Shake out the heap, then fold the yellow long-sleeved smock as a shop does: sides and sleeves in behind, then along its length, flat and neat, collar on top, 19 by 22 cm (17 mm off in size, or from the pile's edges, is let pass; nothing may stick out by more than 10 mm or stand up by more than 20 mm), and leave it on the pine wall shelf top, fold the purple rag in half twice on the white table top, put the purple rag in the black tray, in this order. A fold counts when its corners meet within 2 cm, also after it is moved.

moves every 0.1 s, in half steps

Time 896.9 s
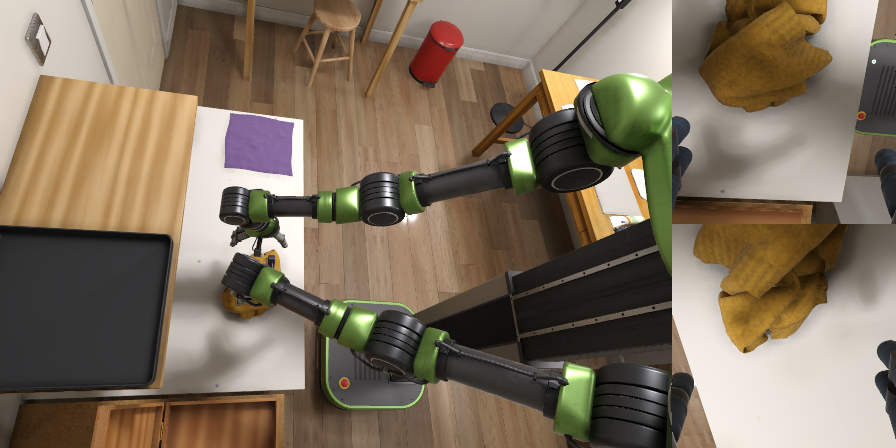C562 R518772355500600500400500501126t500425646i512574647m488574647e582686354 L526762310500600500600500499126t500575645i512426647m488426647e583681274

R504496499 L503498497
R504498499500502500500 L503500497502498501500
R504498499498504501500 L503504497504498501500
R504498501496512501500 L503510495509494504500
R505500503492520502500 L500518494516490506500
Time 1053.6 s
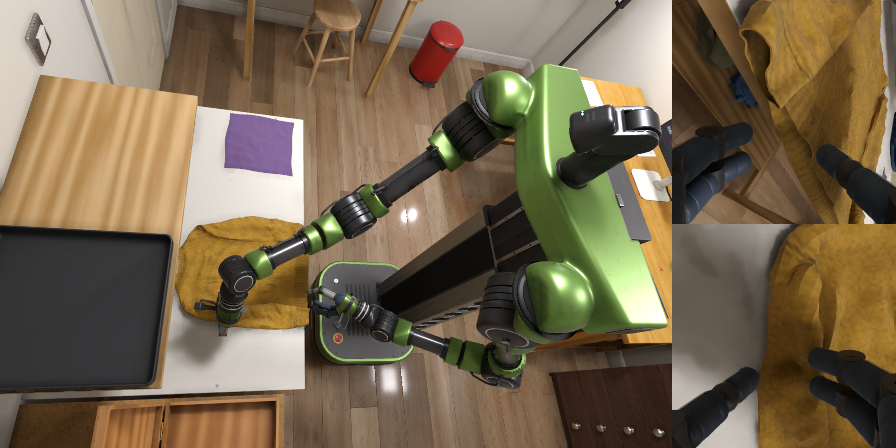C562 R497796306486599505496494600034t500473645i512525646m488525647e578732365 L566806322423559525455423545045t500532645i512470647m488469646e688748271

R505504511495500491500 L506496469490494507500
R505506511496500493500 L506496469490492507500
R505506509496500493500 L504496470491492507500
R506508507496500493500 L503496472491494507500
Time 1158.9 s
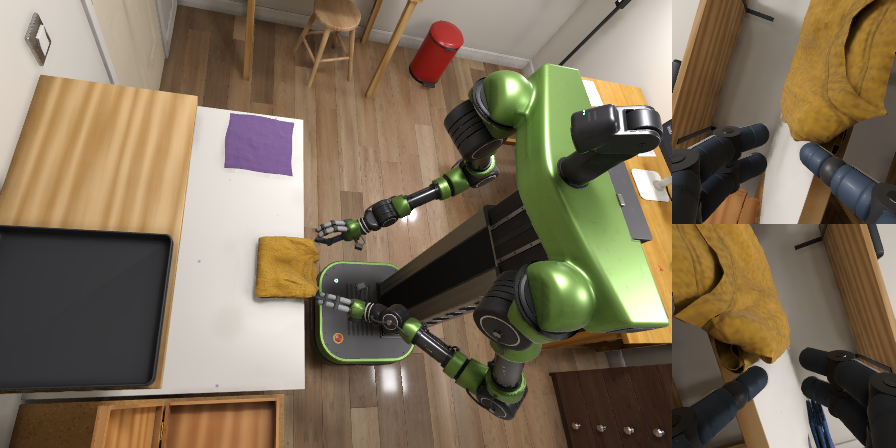C562 R570798375404498472495403522022t500480646i512519647m488519646e692742425 L571799321402498521503597522022t500520645i512481647m488481646e681745252

R533502507e505480542 L532502495
R526502505e497484542 L526500497
R519500503e494490537 L518500497
L510500499
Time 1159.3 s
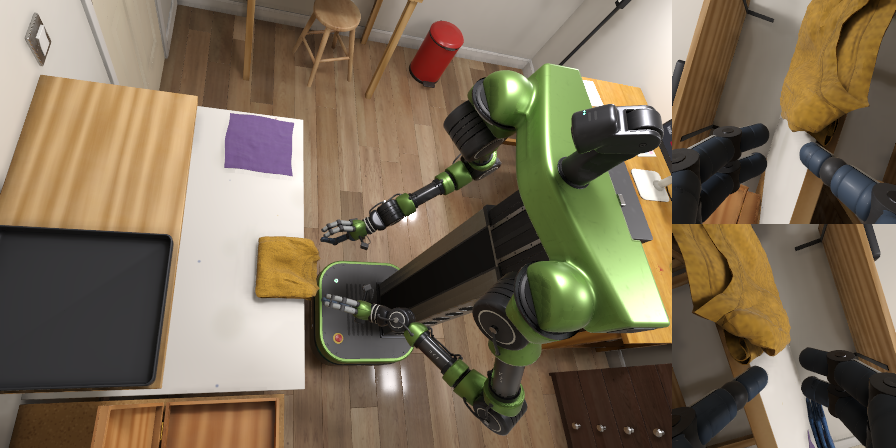C562 R574799375404498472495403522022t500480646i512519647m488519646e692739431 L576799321402498521503597522022t500520645i512481647m488481646e676743244

hold
hold
hold
hold
R500500500
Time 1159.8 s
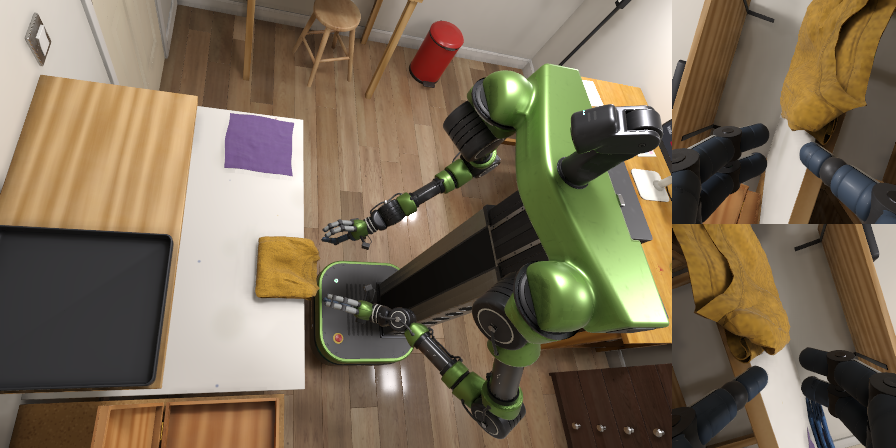C562 R575799376404498472495403522022t500480646i512519647m488519646e692739433 L576799321402498521503597522022t500520645i512481647m488481646e674743243

hold
hold
L498502501
hold
hold
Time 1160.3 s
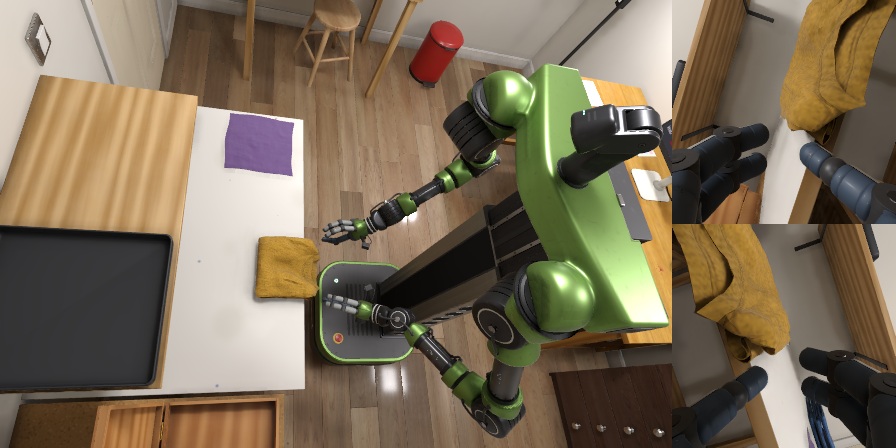C562 R575799376404498472495403522022t500480646i512519647m488519646e692739433 L576799321402498521503597522022t500520645i512481647m488481646e675743243

hold
R499500498501500498500t500496500i500504500m500504500 L499500502499500498500t500505500i500496500m500496500
R499502496501498496500t500487500i500512500m500512500 L499500504499502496500t500513500i500487500m500487500
R498502494504498491500t500480500i500520500m500520500 L498502509497504490500t500520500i500479500m500480500
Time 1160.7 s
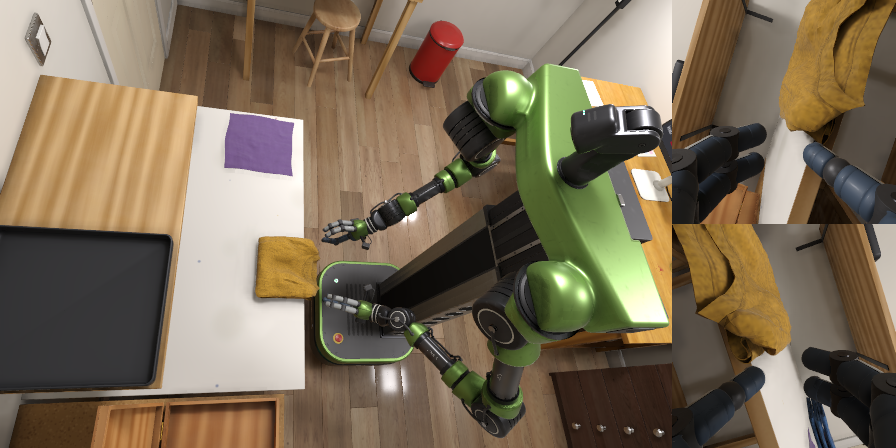C562 R575799375404499472494403522031t500475646i512523647m488523647e692739433 L576799321402499521504597522031t500525645i512477647m488477646e675743243

R497504490505496486500t500475500i500525500m500525500 L497502511496504487500t500525500i500474500m500474500
R497504488503494482500t500476500i500525500m500525500 L495502514495504483500t500524500i500476500m500476500
R496504487503494482500m500517500 L496502516497506482500
R496502485505494482500 L496504516497506482500i500492499
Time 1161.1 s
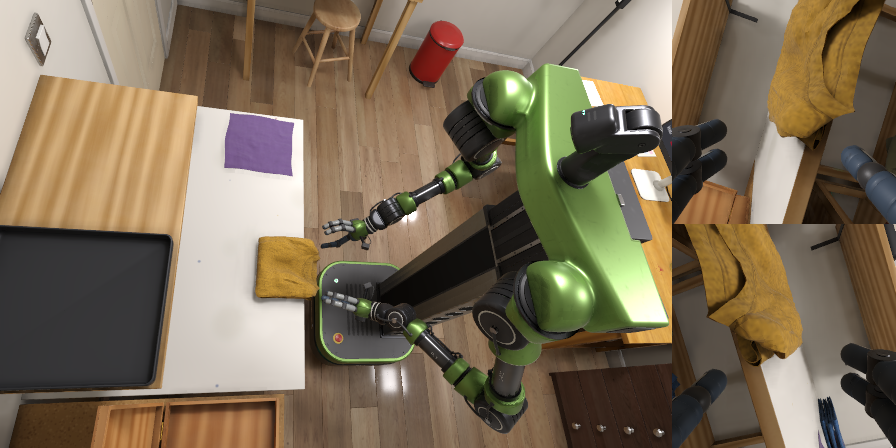C562 R575800374405508470486403519086t500447646i512551647m488551647e693739431 L576800323403508523513597520086t500552646i512449647m488449647e678743246

R496502485505494482500 L496504516497506482500
R496504487505494482500 L494504516497506480500
R496504487505494480500 L494504516497506480500m500499500
R498504486505494480500 L496504516497508480500
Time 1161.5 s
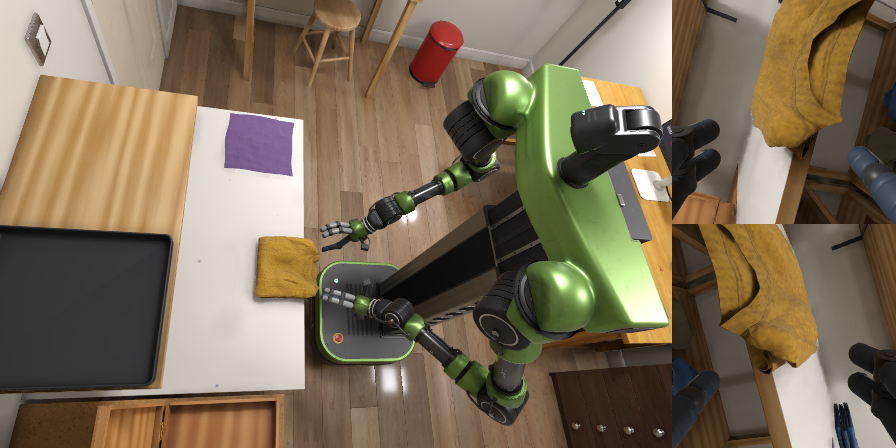C562 R574800371408519467475404516092t500445646i512554647m488554647e692741429 L575801325405519526524596517092t500555646i512446647m488447647e681744250

R498504484505492482500 L497502518497508482500
R496504485503492482500 L495502518497506482500
R496504485503494482500 L495504518495506483500
R496502487505494482500 L494504516495506481500
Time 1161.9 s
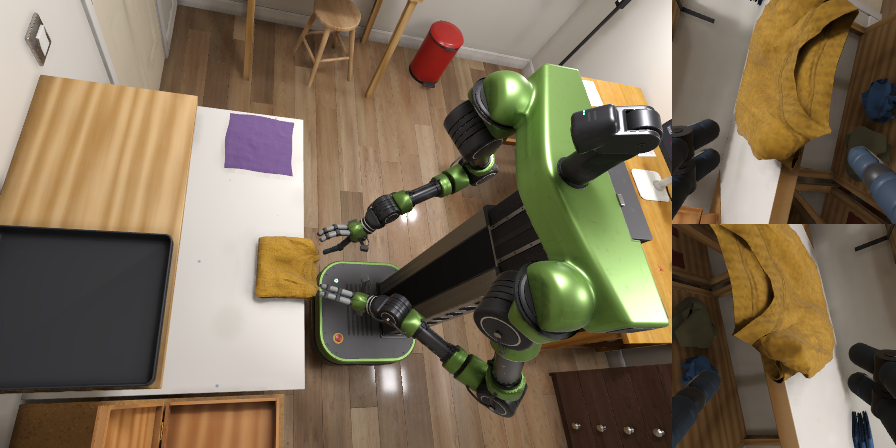C562 R574801369411529464465407512092t500445646i512554647m488554647e691743426 L574802328409529529534593514092t500555646i512446646m488446647e681746255

R496502487505494482500 L496504516497506480500
R494504487505494482500 L496504516497506480500
R496504487505494482500 L496502516497506482500
R496504485505494482500 L494504516497506480500
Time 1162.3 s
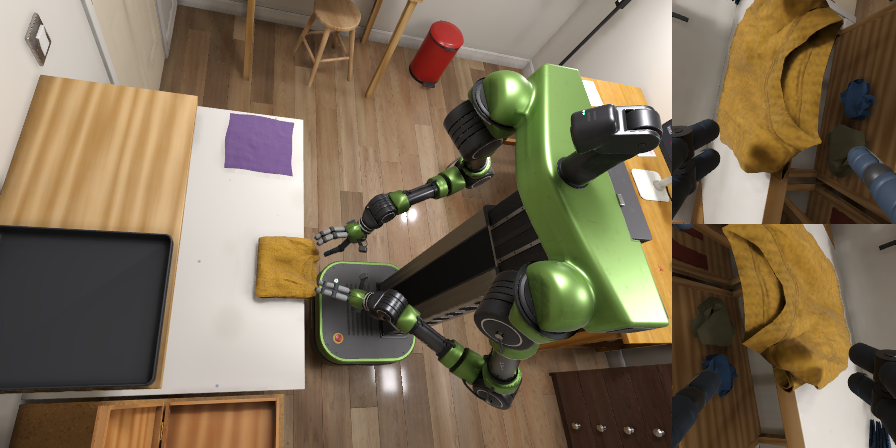C562 R573802367416539462455411508092t500445646i512554647m488554647e688745424 L574803331414539531544589511092t500555646i512446646m488446647e681748259

R496504485505494480500 L494504516497506480500
R496504485505494480500 L494504516497506480500
R494504487505494482500 L495504514497506482500
R497502490505494486500 L495502512496506487500
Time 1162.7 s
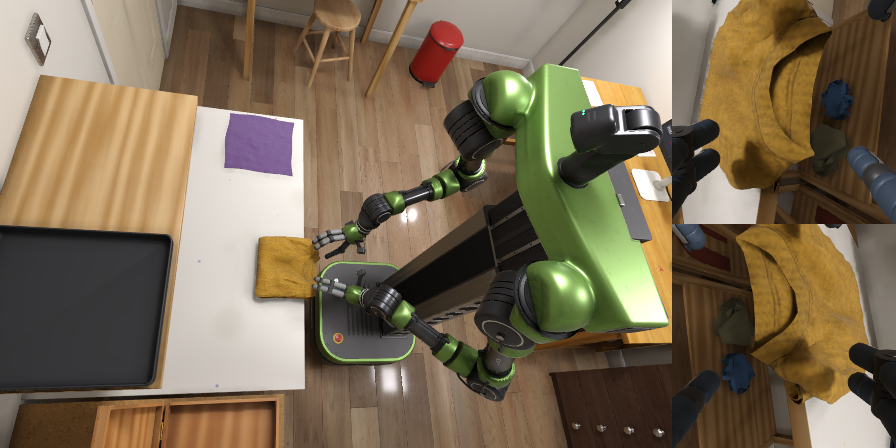C562 R573803364422549461445416504092t500445646i512554647m488554647e684748422 L573804333419549533554584508092t500555646i512446646m488446647e678751264

R498500492502496491500 L496502509497504490500
R496500495500498494500 L495500505498502494500
R491500496 L492500502
R485500498 L485500500
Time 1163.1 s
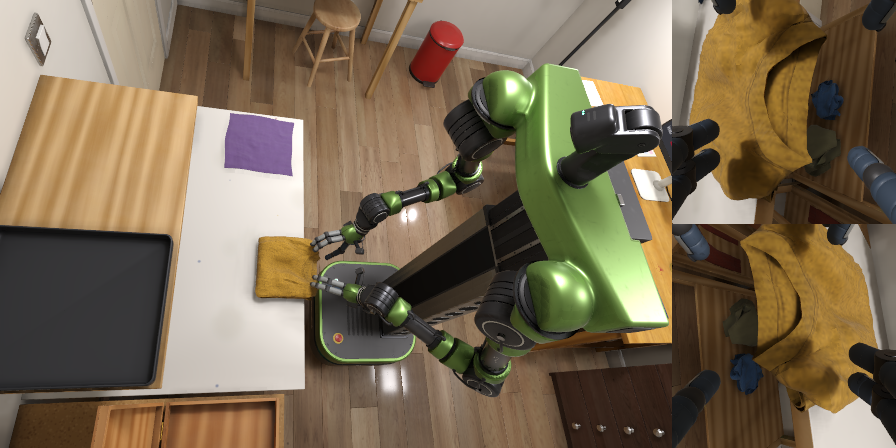C562 R572803363425553460441419502092t500445646i512554647m488554647e681750421 L572804335422553534558581506092t500555646i512446646m488446647e676753266

R477500500 L479500500
R473500501 L473500499
R471500500 L470500498
R471500500 L470500498
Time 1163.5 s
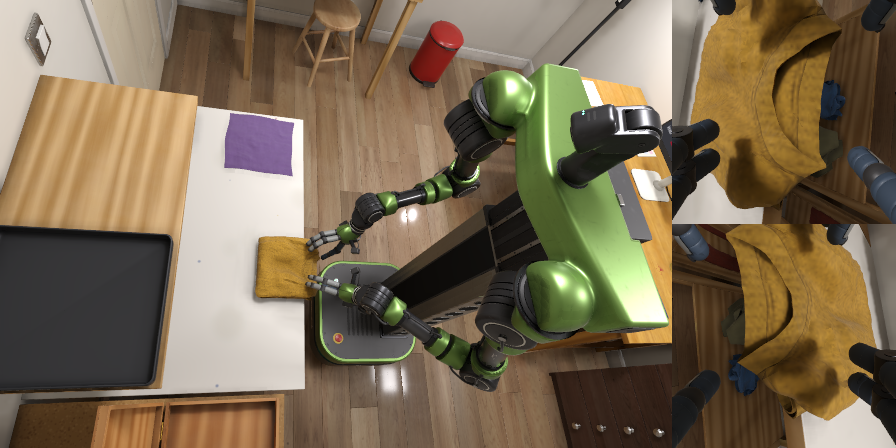C562 R569803363425553460441419502092t500445646i512554647m488554647e679752418 L569804335422553534558581506092t500555646i512446646m488446647e675754270

R471500500 L470500498
R470500498 L473500499
R472500497 L471498500
R470498498 L471498500
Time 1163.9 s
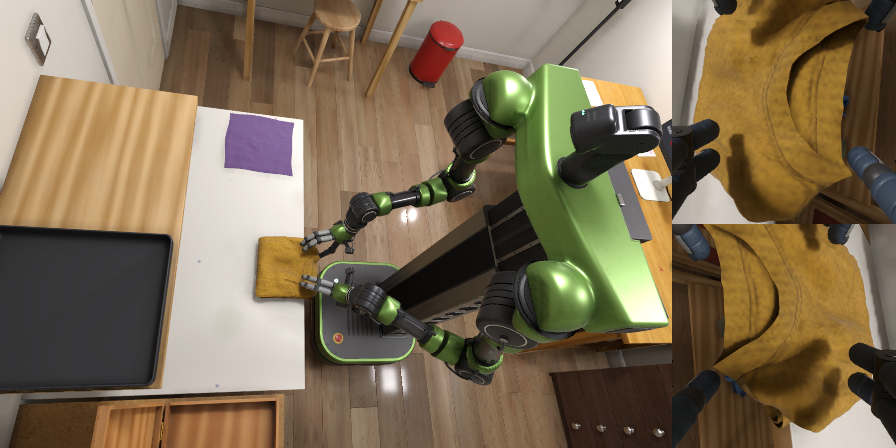C562 R563804363425553460441419502092t500445646i512554647m488554647e675754415 L563804334422553534558581506092t500555646i512446646m488446647e672756274

R473498499 L473500499
R477500500 L477500498
R485500500 L485500500
R492500500 L492498500
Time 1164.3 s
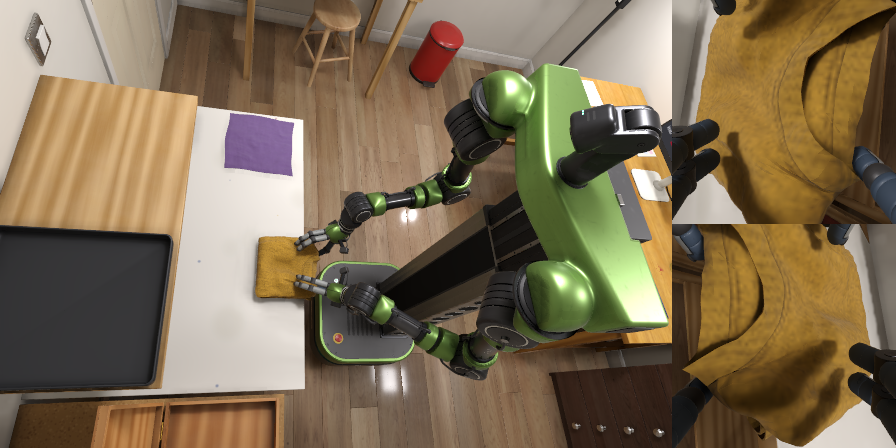C562 R559804363425553460441419502092t500445646i512554647m488554647e672756412 L559804334422553534558581506092t500555646i512446646m488446647e670757276

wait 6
R500500500
hold
hold
L502500499t500502500i500497500m500497500
L504502499t500504500i500495500m500496500
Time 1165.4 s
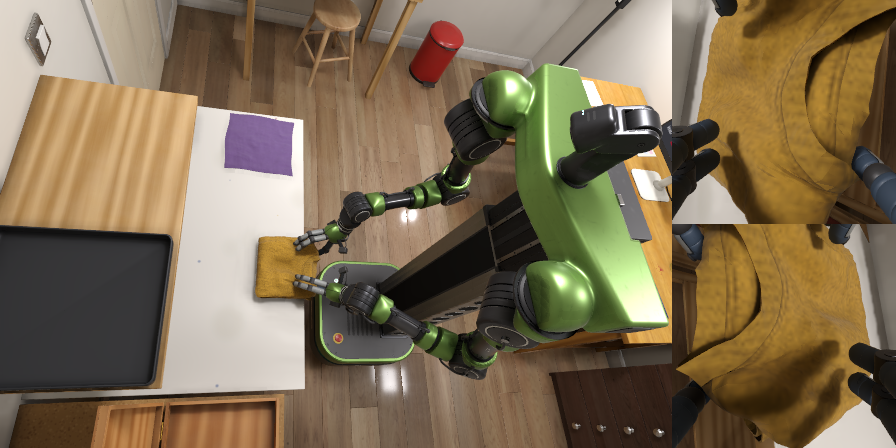C562 R558804363425553460441419502092t500445646i512554647m488554647e672756412 L559804334422553534558581506093t500556646i512446647m488446647e670758277

L504504499t500504500m500496500
L506504498t500504500i500496500m500496500
L504506501t500504500i500497500m500496500
L504506501t500504500i500496500m500496500
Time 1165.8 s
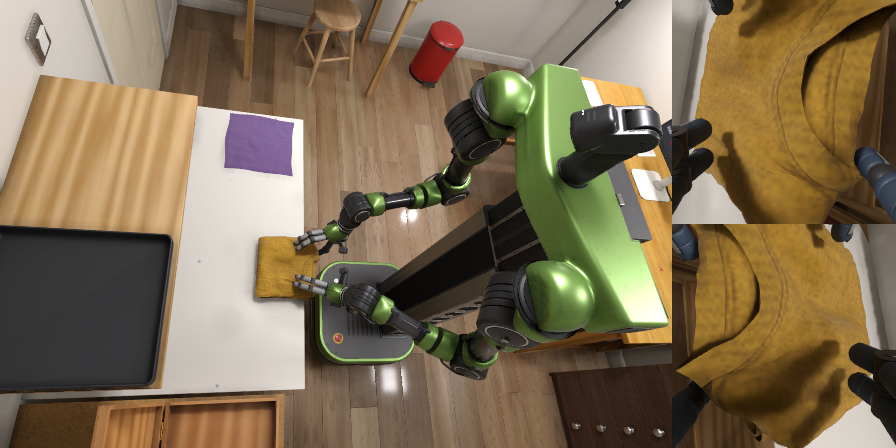C562 R558804363425553460441419502092t500445646i512554647m488554647e672756412 L560805334422553534558581506103t500560646i512441647m488441647e670757276

L504506501t500504500i500496500m500496500
L504504501
hold
hold
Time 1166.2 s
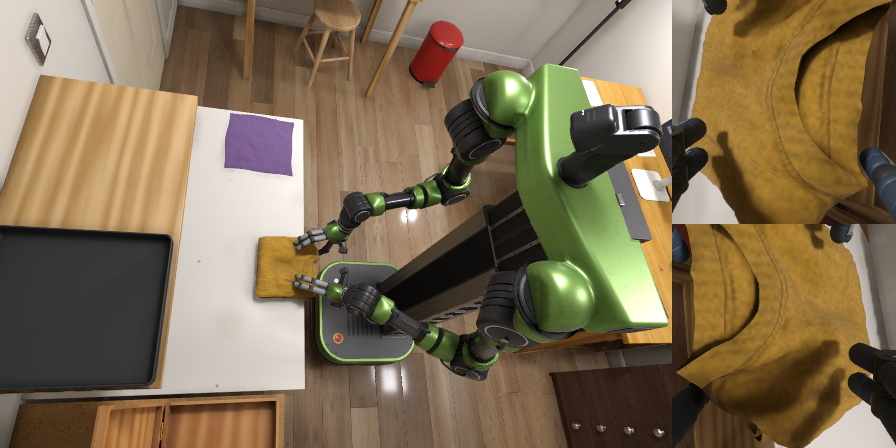C562 R558804363425553460441419502092t500445646i512554647m488554647e672756412 L560805334422553534558581506110t500564646i512437647m488437647e670757276

L502500499
hold
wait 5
R502500499500498506500 L502498499500502506500
R504502499500496515500 L504498499500504515500
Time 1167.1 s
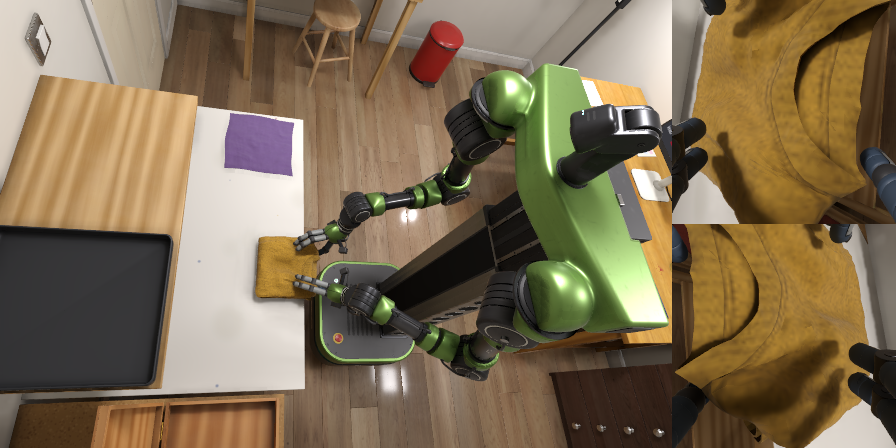C562 R558804363425552459443418502092t500445646i512554647m488554647e672756412 L560805334422552535557582505110t500564646i512437647m488437647e671757276

R506500500498494523500 L506496498500506523500
R508498500498494532500 L504496499500506531500
R506496500498494538500 L502494499500506537500
R504496501499494540500 L500494500501506539500
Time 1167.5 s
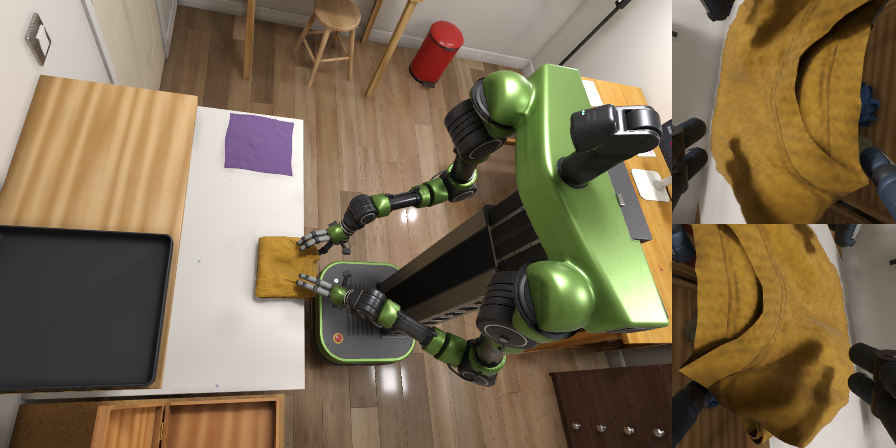C562 R559803362418537456458409501092t500445646i512554647m488554647e677754415 L560804334415537537542591504110t500564646i512437647m488437647e675755272

R502496501498496536500 L498496501499506535500
R502498501498496530500 L498498501500506529500
R500498500500498521500 L496498501500504523500
R500500500500498515500t500502500i500498500m500498500 L498498501500502515500t500497500i500502500m500502500
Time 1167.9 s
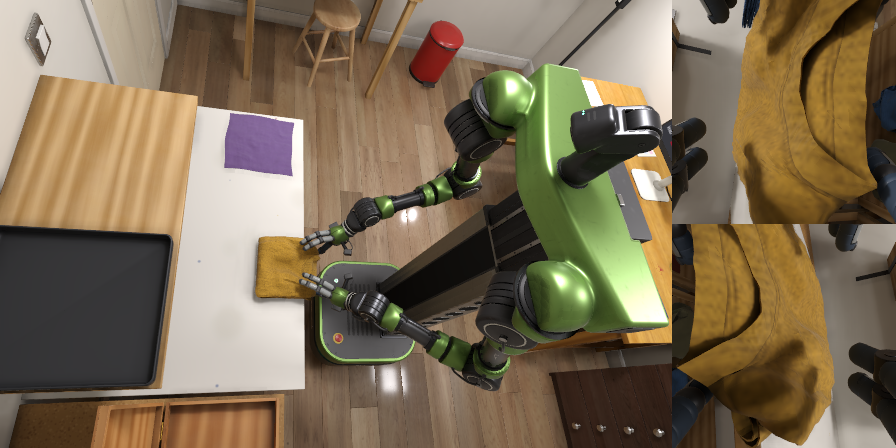C562 R559802362414524454472404501092t500445646i512554647m488554647e681751417 L560804334411524540528596503110t500564646i512437647m488437647e677753270

R498500501501500504500t500505500i500496500m500496500 L498498501498500509500t500494501i500505501m500504501
R496500499501500496500t500502500i500498500m500498500 L500500500499500504500t500498500i500503500m500502500
R496502499500502492500t500504500i500497500m500496500 Lt500495501i500504501m500503501
R496502499500502492500t500513500i500489500m500489500 L502502499t500486501i500510501m500511501
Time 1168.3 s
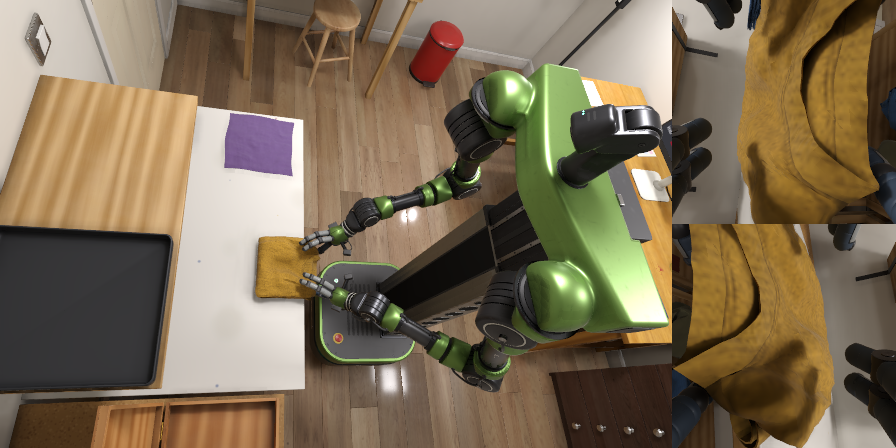C562 R559803362414525455472404501084t500449646i512551647m488550647e680752417 L560804334411521540524597502101t500559646i512442647m488441647e677753269

R498502501500500492500t500501500i500499500m500499500 L500500500499500498500t500497499i500503499m500503499
R500500500500500494500t500510499i500492500m500492500 L500500500501500496500t500499499i500502499m500501499
R500500500500500494500t500498500i500500499m500501500 L498500501500498494500i500498499
Rt500501500i500498500m500498500 L500500500500498494500t500493500i500504500m500504500
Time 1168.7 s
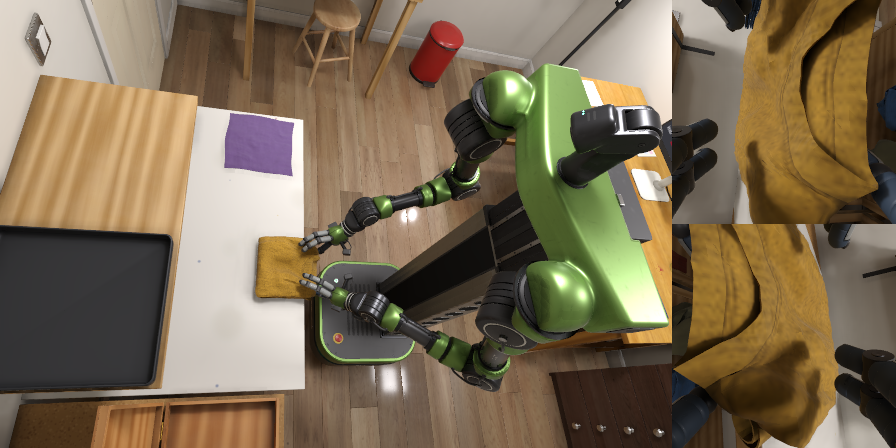C562 R558803362415528455468405501071t500456646i512544647m488544647e679752416 L560804334411523539526597502093t500555646i512445647m488444647e677753269

R500500500500500494500t500498500 L498500501500500494500t500498500i500503500m500502500
R500502500t500502500i500497500m500498500 L500500500500500494500t500496500i500505500m500504500
R500502500500502494500t500505500i500496500m500496500 L498500501500500494500i500504500m500504500
Rt500503500i500497500m500497500 L500500500500500494500t500496500i500505500
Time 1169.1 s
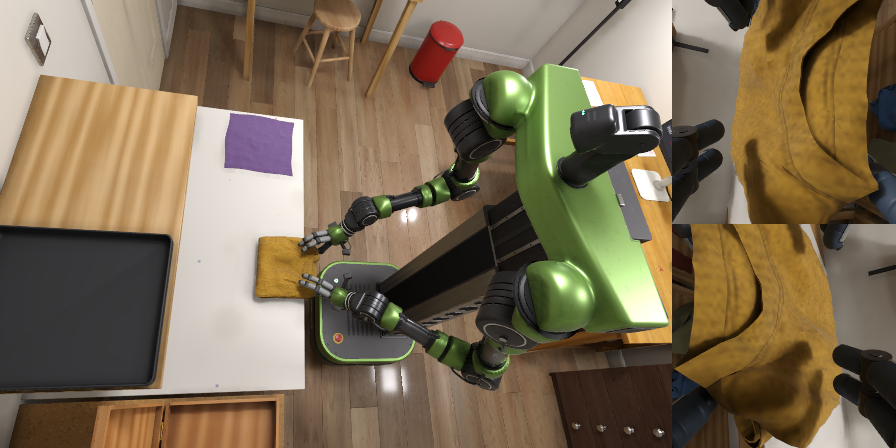C562 R558803362416531455465406501067t500458646i512542647m488542647e679753415 L559804334412526539529596503084t500550646i512450647m488449647e677754270

R500500500500502494500t500505499i500496499m500496499 L498500501500498494500i500504500m500504500
Rt500513498i500490499m500490499 L498500501500498494500t500496500i500505500m500504500
R500500500500500494500t500502500i500498500m500498500 L498500501500498494500t500496500i500504500m500504500
Rt500508499i500493500m500493500 L500500500500500494500t500496500i500505500m500504500
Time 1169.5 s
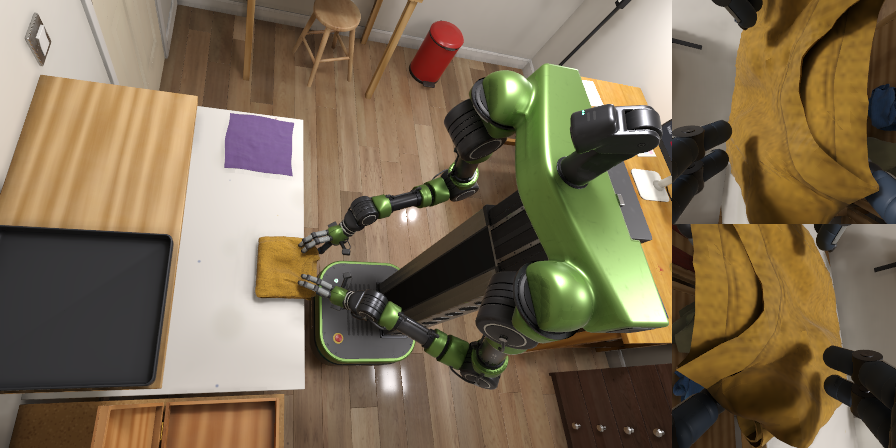C562 R558803362417533456462407501054t500465645i512536646m488536646e678753415 L559804334412529539533594503074t500546646i512455647m488453647e676754271

R499500498500500494500t500497501i500500501m500500501 L500500500500500494500t500496500i500504500m500505500
Rt500500501 L500500500500500494500t500496500i500505500
R500500500500500494500t500498501i500499500m500499500 L500500500500498494500t500496500i500504500m500505500
Rt500502500i500497500m500497500 L500500500500498492500t500495500i500505500m500505500
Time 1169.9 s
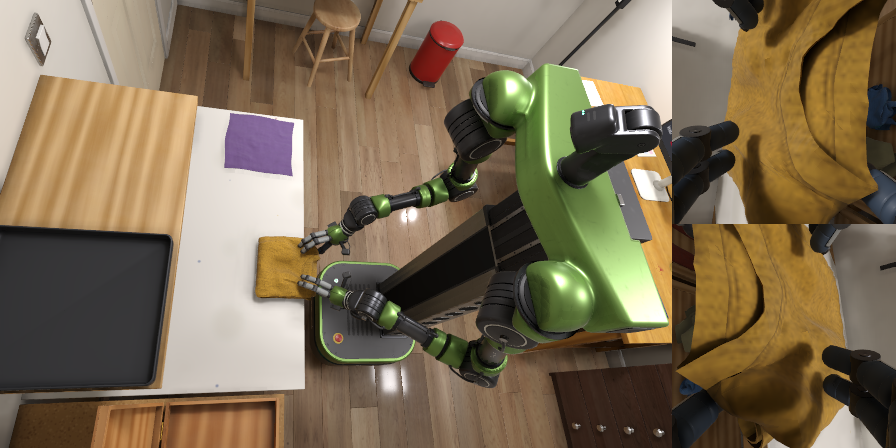C562 R558804362418536456459409501053t500465646i512535647m488535647e677753415 L559804334413532538536593503065t500541646i512460647m488458647e676754272

R500500500500502494500t500505499i500496499m500496499 Lt500495500i500504500m500505500
Rt500504500i500497500m500497500 L502500499500500494500t500495500i500505500m500505500
R502502499500502494500t500505499i500496499m500496499 L502500499500500494500t500496500i500504500m500505500
Rt500512497i500491498m500490498 L502500499500500494500t500495500i500505500m500505500
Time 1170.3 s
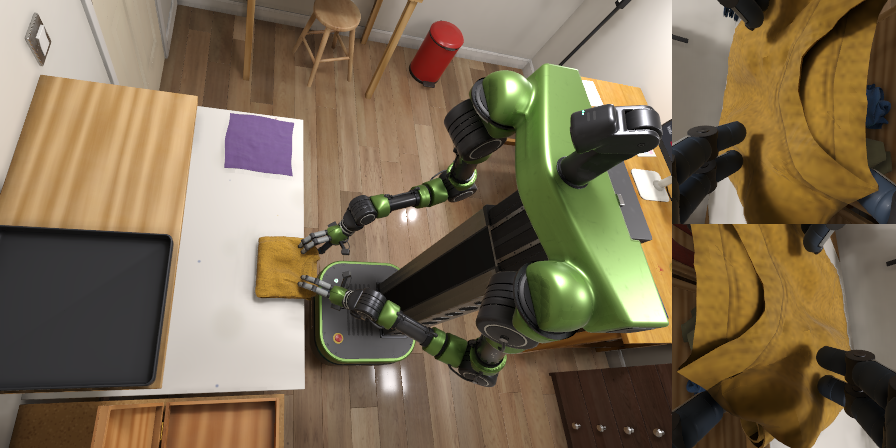C562 R558804362419539457457410501043t500470645i512530646m488530646e677754415 L559804334415536538540592504054t500536646i512465647m488464647e675755272

R502500499500500494500t500503500i500498500m500498500 L500500500500498494500i500504500m500505500
Rt500511498i500491499m500491499 L500500500500498494500t500494498i500504499m500504499
R500500500500502494500t500519493i500484496m500485496 L501500502500498492500t500484496i500512498m500512498
R500502500500502494500t500522491i500482495m500481495 Lt500495500i500505500m500505500
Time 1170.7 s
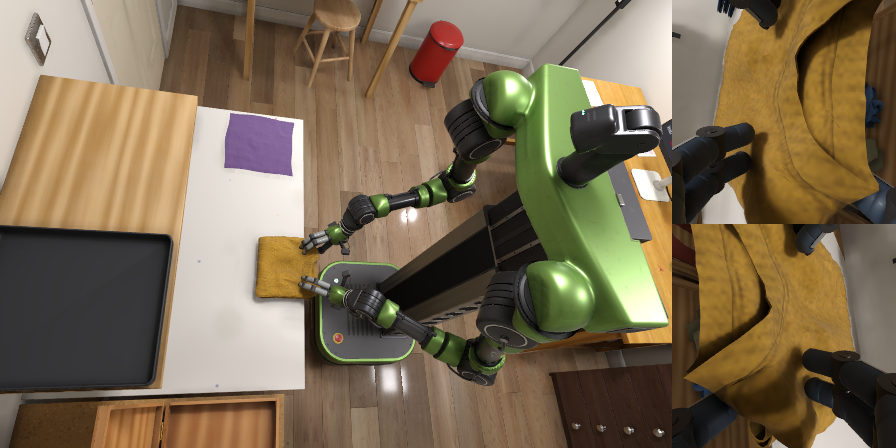C562 R559804362420541457454411501013t500487641i512517644m488518644e676754414 L559805334416539537543590504035t500525644i512473646m488472646e674755273

Rt500515495i500487497 L501500502500500494500m500504500
R502500499500500494500t500503501i500496501m500495500 L502500499500500494500t500494499i500506499m500506499
Rt500498503i500500502m500498501 L502500499500498492500t500481493i500515496m500515496
R504500501500502494500t500497503i500501501m500499501 L502500499500498492500t500472488i500522493m500522493
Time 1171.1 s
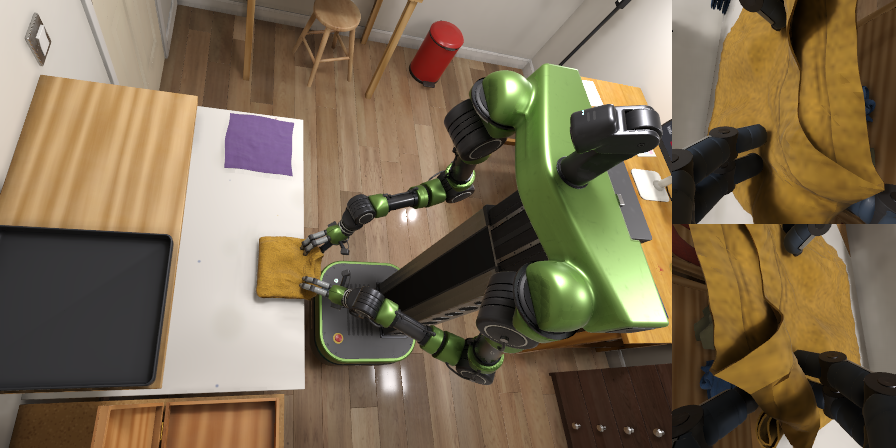C562 R559804362421544457451413501006t500491641i512513644m488515644e675754414 L560805334417542537547588504014t500514641i512483644m488481644e674756273

R502500499500502494500t500496503i500502501m500500501 L502500501500498492500t500478490i500519494m500519494
R502500499t500494503i500503502m500502501 Lt500487496i500512497
R502502499500500494500t500492503i500504502m500503501 L504500499500498494500t500495500i500506499m500509499
R502502499t500494503 L504500499500498494500t500499502i500502500m500505500
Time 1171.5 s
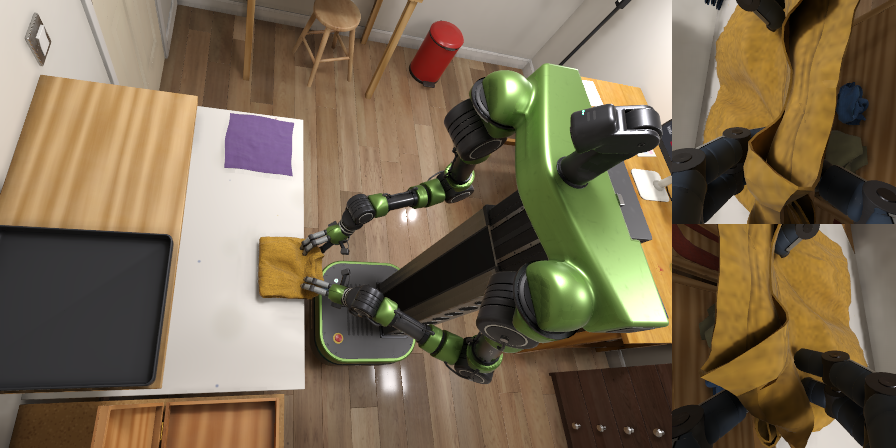C562 R559804362422546458448414501013t500486644i512516646m488517646e675755414 L560805334418545536550586505004t500508640i512488644m488485644e673756274

R502502499500502494500t500498502i500499500m500499500 L504500499500498492500t500502503i500500501m500503501
R502500499500502494500t500506498i500496499m500495499 Lt500500501i500502500m500504499
R502500499500502494500t500510496i500493498m500492498 L502498501500500492500t500498500i500503500m500505499
R502500499i500494498 L502498501
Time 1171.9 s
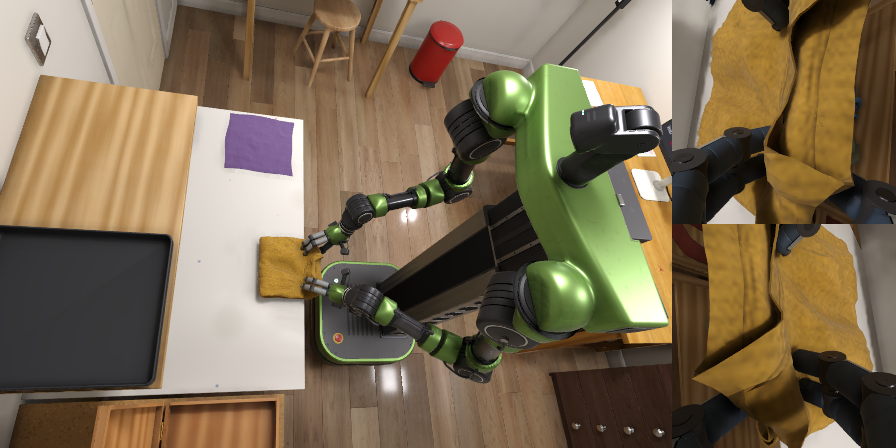C562 R559805362423549459445416502006t500490643i512512645m488514645e674755414 L560805334420549535554584505006t500510643i512489645m488485645e672756274

Rt500505499 L502498501500498494500i500502500
Rt500502500i500498500m500496499 Lt500498500
Lt500499500i500501500m500504499
Rt500503499i500497500m500495499 L500500500500500500500t500498499i500502499m500505499
Rt500507497i500494498m500492498 Lt500493497i500506498m500508498
Rt500508497i500494498m500491497 Lt500492497i500507498m500510497
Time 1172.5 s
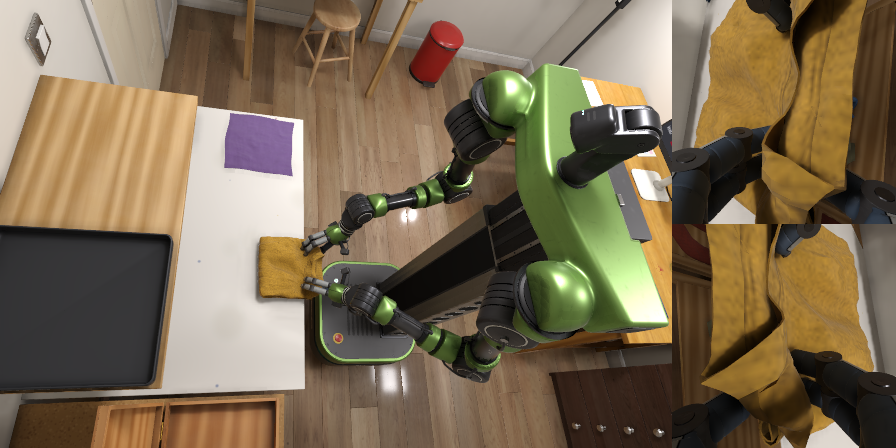C562 R559805362423550459445416502003t500491643i512511645m488514646e674755414 L560805335421550535555583506004t500509643i512489645m488486646e671757275

Rt500509496i500493497m500490496 Lt500492497i500507498
Lt500492497m500510497
Lt500491496i500507497
Rm500490497
Lm500511496
R502500499499500498500
hold
Rt500510496i500492497m500488496
Rt500513494i500490496m500486495
Rt500515492i500487495m500484494
Rt500518490i500485493m500481492
Rt500520488i500483492m500479491
Rt500523486i500481491m500477489
hold
L502500499
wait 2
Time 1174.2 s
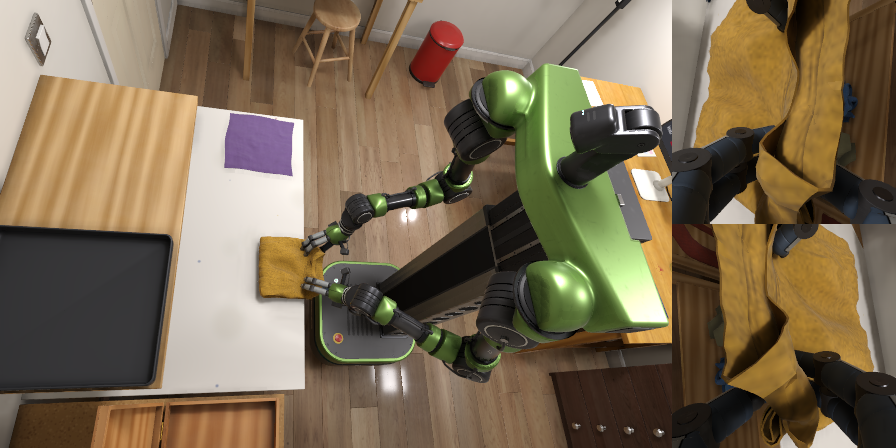C562 R559805362424550459445417502001t500493642i512509645m488514646e673755413 L560805334421550535555583505003t500508643i512490645m488486646e672757275

Lt500489495i500509496m500513495
Lt500487494i500511496m500514495
Lt500484492i500513494m500516493
Lt500482490i500515493m500519492
Lt500480489i500518492m500521491
Lt500478486i500520490m500523489
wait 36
R502498501 L502498499
R502492501 L502494499
R502484499 L500486500
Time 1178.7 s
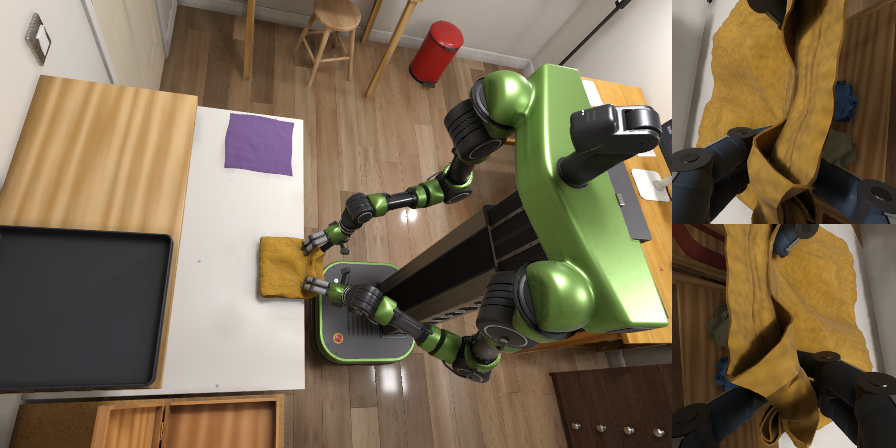C562 R559804362424550459445417502001t500493642i512509645m488513646e673755413 L560804334421550535555583505001t500507642i512490645m488486646e672757275

R500476500t500522487 L500476500
R498468501 L496466501
R496462501t500517490i500485493m500482492 L496460501t500481490i500518492m500520491
R494458500t500512494i500490496m500487495 L494458500t500487494i500513495m500515494
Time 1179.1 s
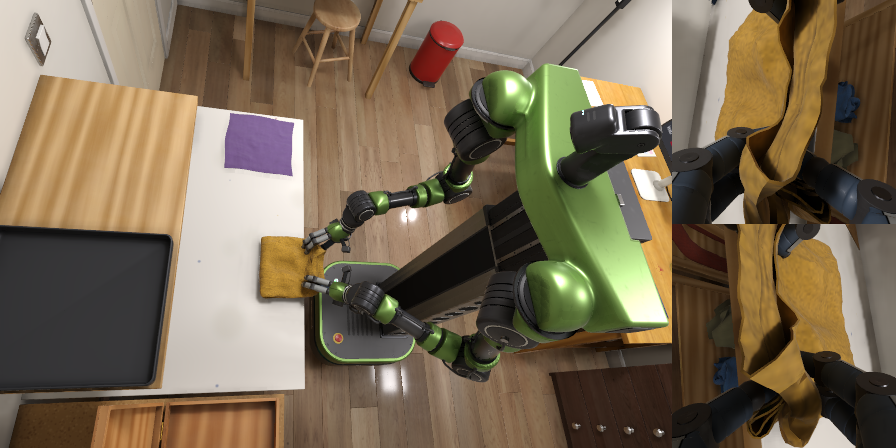C562 R559799362424550459444417502000t500493642i512510645m488512646e673755413 L560799335421550535555583505000t500506642i512490645m488488646e671757275

R492456500t500508497i500493498m500491497 L492458500t500492497i500509497m500510496
R491458498t500508497 L489458499t500493498i500507497m500509497
R489458499 L487458499i500508497
R487460499t500509496i500492497m500490496 L487458499t500492497
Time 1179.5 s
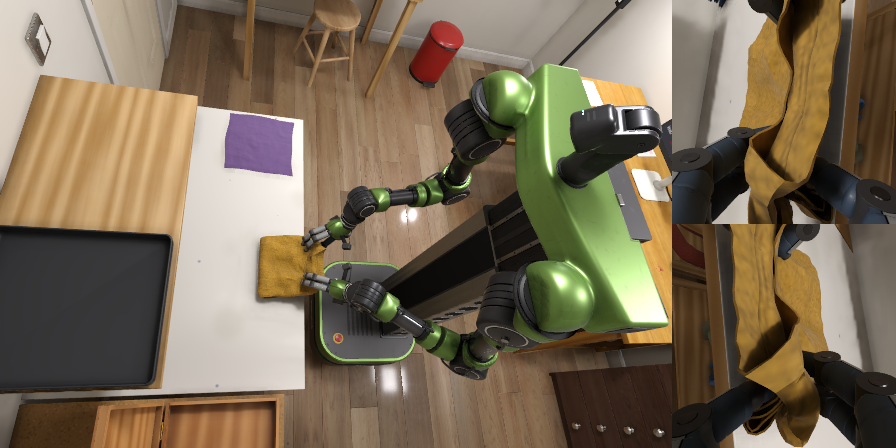C562 R557792362424550459444417502001t500492643i512510646m488512646e672756413 L558792334421550535555583505001t500507643i512490646m488487646e670757276

R485460500 L485460500m500510496
R485462500 L485462500i500509496
R487466499 L487466499
R490474501 L492474500
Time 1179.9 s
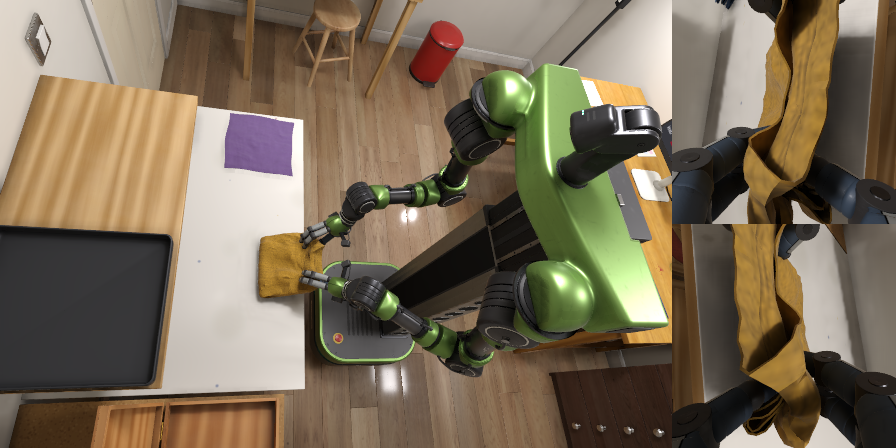C562 R555786362424550459444417502001t500492643i512510646m488512646e669757411 L556786334421550535555583505001t500507643i512490646m488487646e667759278

R492482500 L494482500
R496490499
hold
L500498500
hold
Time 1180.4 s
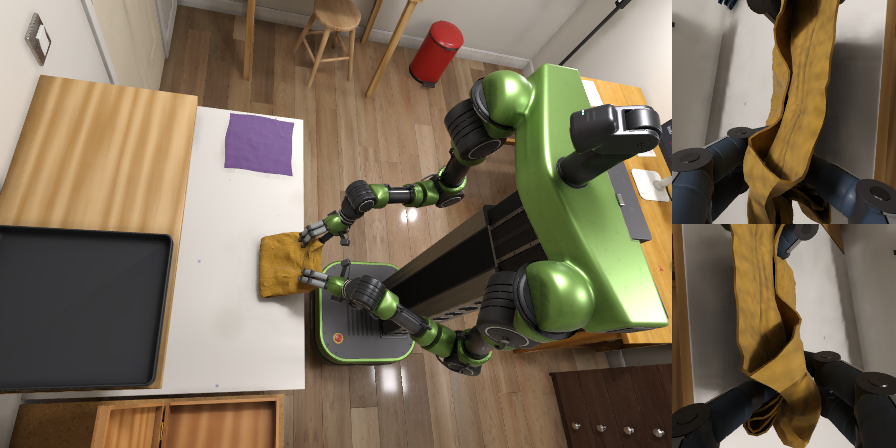C562 R554784362424550459444417502001t500492643i512510646m488512646e668758410 L555784334421550535555583506001t500507643i512490646m488487646e666759279

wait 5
R500496500 L500496500
R496492501 L496492499
R490484501501500502500 L489484499501500502500
R484476500 L483476498
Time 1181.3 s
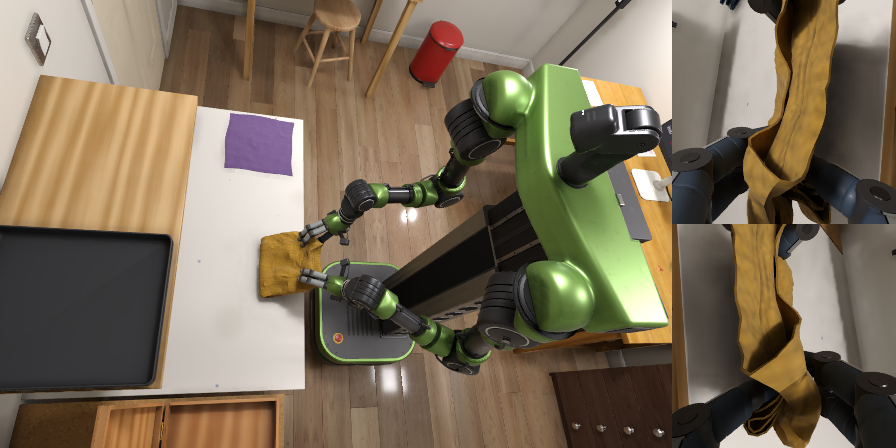C562 R553783362424550459445417502001t500492643i512510646m488512646e667758410 L554783334421550535555583506001t500507643i512490646m488487646e666759279

R475466499501500504500 L477466498499502504500
R468458498499500504500 L469458500
R466454499499498504500 L466454499499502504500
R465452499499498504500 L465452499499500504500
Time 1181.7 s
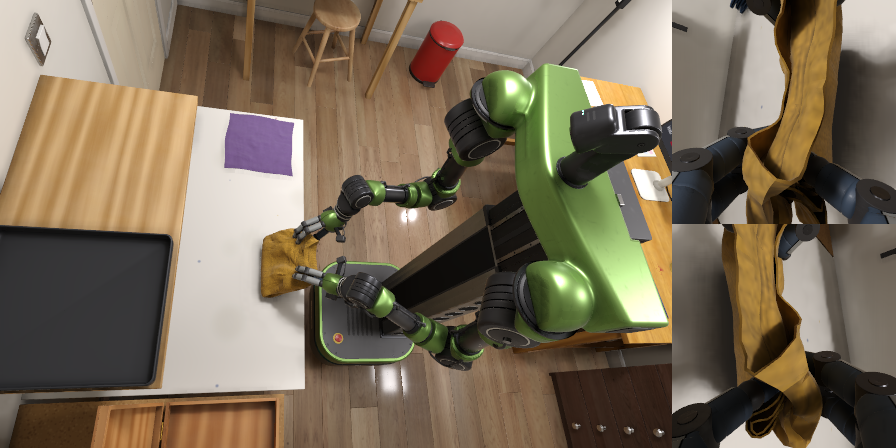C562 R548776362423548459446416502001t500492643i512510646m488512646e662760408 L549776334420548536553585505001t500507643i512490646m488487646e661761282

R465452499499498504500 L464452498500500506500
R464452498500500506500 L465452499
R462450498500500506500 L463450500502502506500
R463452500500500506500 L463452500500502506500
